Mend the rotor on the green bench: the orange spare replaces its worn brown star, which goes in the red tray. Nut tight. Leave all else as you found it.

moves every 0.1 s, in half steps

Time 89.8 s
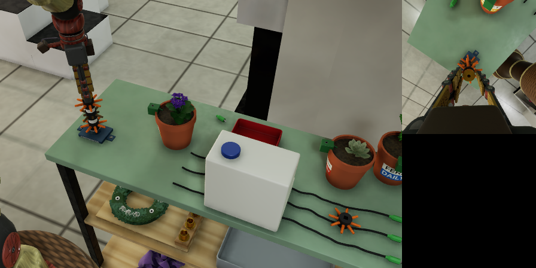C545 R417685479500600500520500402038e414558391

R501496496500606500500
R501496497500606500500
R499496498500606500500
R499496498500608500500
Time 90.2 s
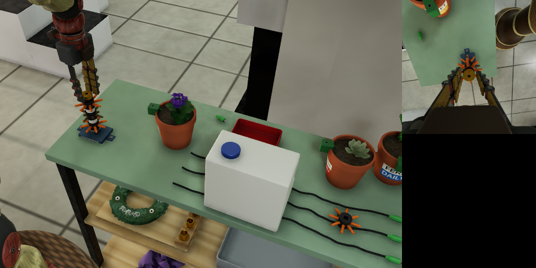C545 R417685479500600500443500418038e414558392

R499498496499606498500
R501498496499606498500
R501496497502600499500
R501496497502562499500
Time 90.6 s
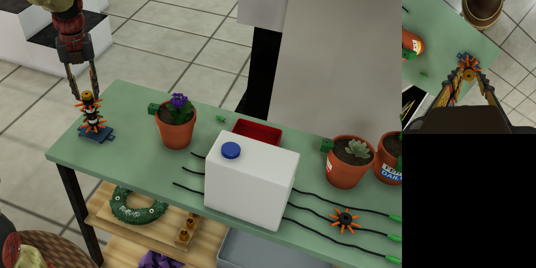C545 R417685479500600500402500478038e414558391

hold
R501496497500502500500
hold
hold
hold
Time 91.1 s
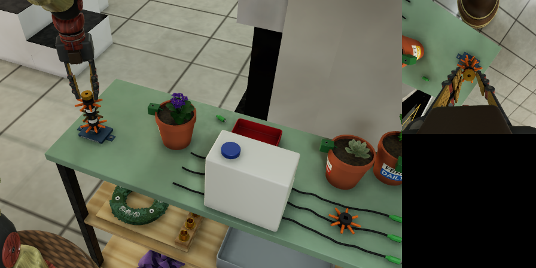C545 R417685479500600500402500482038e414558391

R501496496
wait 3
R501498497500500500461
hold
hold
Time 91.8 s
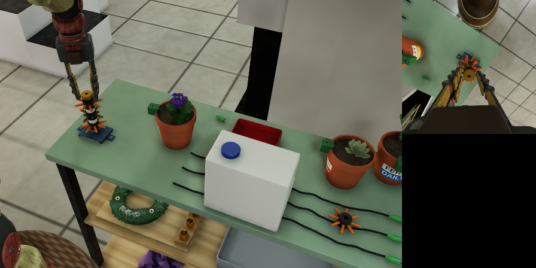C545 R417685479500600500402500482036e414558392

R501496496500496500500
R501496496500478500500
R501494496500454500500
R501494497501426502500
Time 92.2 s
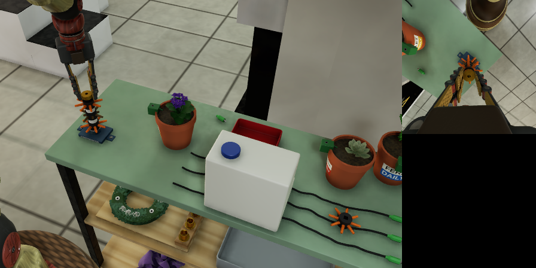C545 R417685479500600500409500458029e414558391

R501494496501404502500
R501494496501396502500
R502494495501394502500
R502494495501392502500
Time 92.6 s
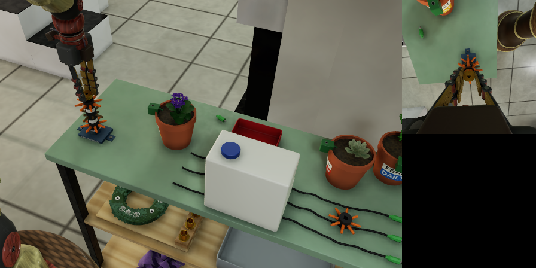C545 R417685479500600500466500406028e414558391

R502494495500392500500
R502494495500394500500
R502494495499394503500
R502494495498394501500
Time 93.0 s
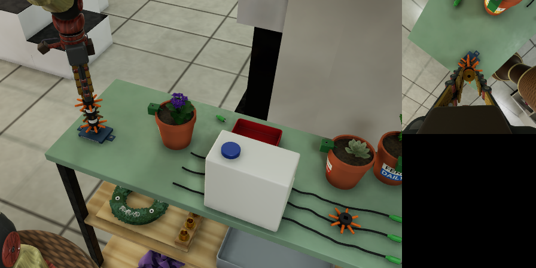C545 R417685479500600500545500411028e414558391

R502494495500394500500
R502494495500394500500
R503494497498392501500
R503492497498392501500
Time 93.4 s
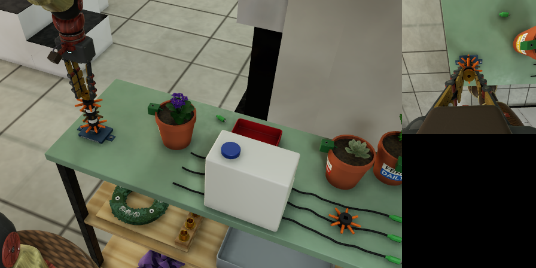C545 R417685479500600500596500471028e415558391

R503494497500394500500
R503494497500394500500
R503494497500402500500
R503494497500438500500
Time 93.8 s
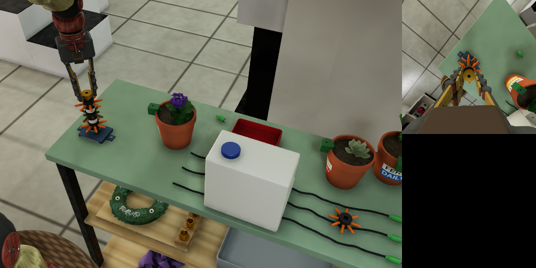C545 R417684479500600500590500543028e415558391

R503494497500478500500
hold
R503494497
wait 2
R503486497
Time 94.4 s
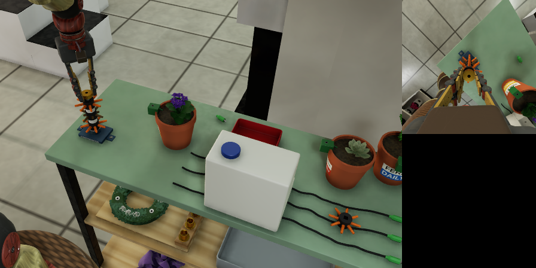C545 R417684479500600500588500547028e415558391

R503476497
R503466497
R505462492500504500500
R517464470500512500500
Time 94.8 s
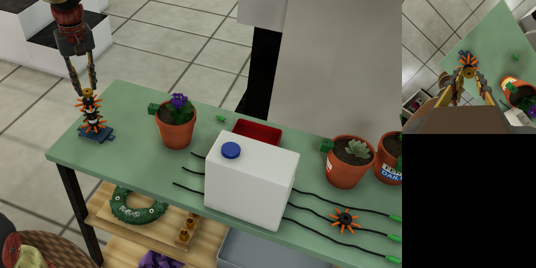C545 R418678478500600500589500545030e415556388

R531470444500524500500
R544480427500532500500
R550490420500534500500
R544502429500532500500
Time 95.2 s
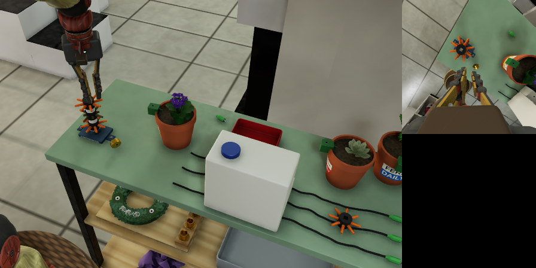C545 R428675463500600501597500523008e418549377

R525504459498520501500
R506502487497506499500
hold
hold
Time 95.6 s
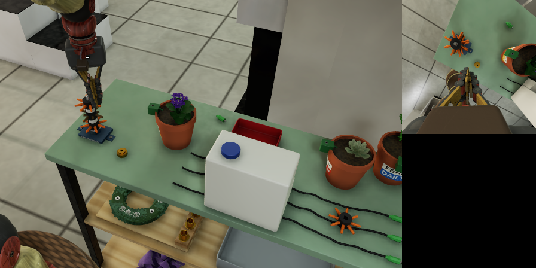C545 R429676461500600500598500518000e419548374

hold
hold
R504504494500492500540
R507514495500484500540
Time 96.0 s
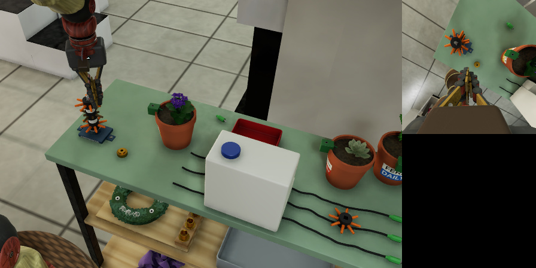C545 R430677460500600500598500522000e419548374

R509522497500476500540
R511524496500470500540
R514526493500468500540
R514528491501466502539
